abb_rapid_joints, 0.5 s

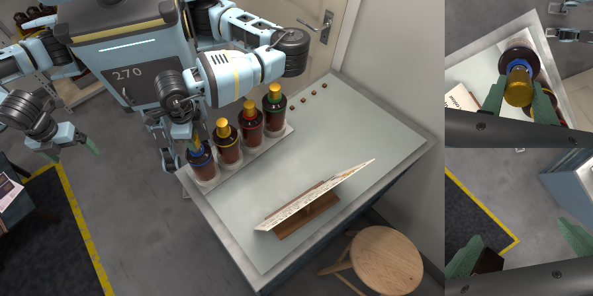R joints 124 47 -99 117 -72 90 -111, 379 -197 285, 0 0 -100, 0 100 0, 110. L joints 107 38 -84 116 99 -97 156, 384 144 256, 0 0 -100, -98 20 0, 35. Torso joints 507. Base. Camera 832 263 910, -53 -5 -85, 13 98 -14
T_ROB_R: MoveAbsJ [123.5,46.9,-98.9,117.4,-72.1,90.1,-110.5], vmax, fine, tool0;
T_ROB_R: g_MoveTo 110.0;
T_ROB_L: MoveAbsJ [106.8,38.4,-84.3,115.6,99.0,-96.7,156.4], vmax, fine, tool0;
T_ROB_L: g_MoveTo 35.3;
Set_torso [506.8];
Set_base [0.0,0.0,0.0];

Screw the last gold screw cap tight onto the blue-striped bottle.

T_ROB_L: MoveAbsJ [105.2,38.7,-85.2,116.3,97.0,-95.4,156.6], vmax, fine, tool0;
T_ROB_L: g_MoveTo 0.1;
